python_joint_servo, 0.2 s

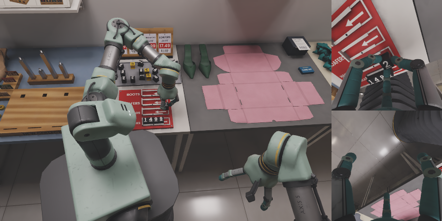R joints 105 41 -76 114 -120 136 116, 413 -185 255, 0 0 -100, 0 100 0, 142, tips 0 -82 147, 71 41 147, -71 41 147. L joints 111 65 -118 133 -117 95 19, 348 306 73, -2 1 -100, 95 -31 -3, 25, tips 0 19 146, 19 -10 146, -19 -10 146. Torso joints 312. Base. Camera 76 -242 915, 25 50 -83, 92 -39 4
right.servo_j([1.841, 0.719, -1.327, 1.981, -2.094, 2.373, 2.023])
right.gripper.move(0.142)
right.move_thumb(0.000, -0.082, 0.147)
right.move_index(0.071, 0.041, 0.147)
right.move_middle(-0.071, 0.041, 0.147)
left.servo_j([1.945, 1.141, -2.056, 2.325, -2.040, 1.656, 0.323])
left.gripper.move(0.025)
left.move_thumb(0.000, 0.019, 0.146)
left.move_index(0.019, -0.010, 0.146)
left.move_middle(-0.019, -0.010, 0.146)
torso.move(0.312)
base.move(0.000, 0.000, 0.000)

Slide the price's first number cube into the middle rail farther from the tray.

left.servo_j([1.942, 1.140, -2.052, 2.328, -2.036, 1.653, 0.328])
left.gripper.move(0.011)
left.move_thumb(0.000, 0.016, 0.144)
left.move_index(0.009, -0.007, 0.143)
left.move_middle(-0.009, -0.007, 0.142)
base.move(0.000, 0.000, -0.001)
